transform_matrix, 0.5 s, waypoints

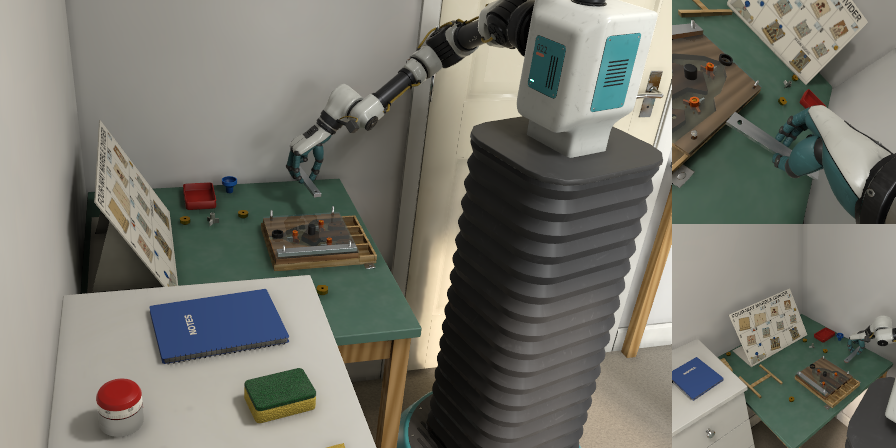R 340 -512 91, -1 -1 -100, 99 -12 -1, 17, tips 15 30 124, 24 62 125, 6 62 126, -10 41 61, -22 40 55. Base. Camera 1178 1113 978, -44 -76 -49, -88 47 6
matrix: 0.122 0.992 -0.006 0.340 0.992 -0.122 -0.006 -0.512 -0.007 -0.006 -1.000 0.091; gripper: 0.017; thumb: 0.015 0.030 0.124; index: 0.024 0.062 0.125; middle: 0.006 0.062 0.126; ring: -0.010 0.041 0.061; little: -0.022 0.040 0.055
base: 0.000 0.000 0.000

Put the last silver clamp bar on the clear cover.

matrix: -0.443 0.896 -0.001 0.364 0.896 0.443 -0.003 -0.468 -0.003 -0.002 -1.000 0.091; gripper: 0.002; thumb: 0.016 0.036 0.123; index: 0.024 0.060 0.125; middle: 0.006 0.059 0.125; ring: -0.010 0.040 0.061; little: -0.021 0.040 0.055
base: 0.000 0.000 -0.001
